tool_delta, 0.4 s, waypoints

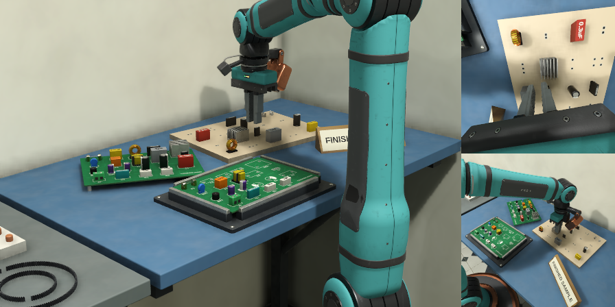R 50 530 1802, 0 100 -1, -71 0 70, 14. Base. Camera 601, 0 33 95, 100 1 0

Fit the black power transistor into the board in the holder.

R474520510500499501500 B499500500
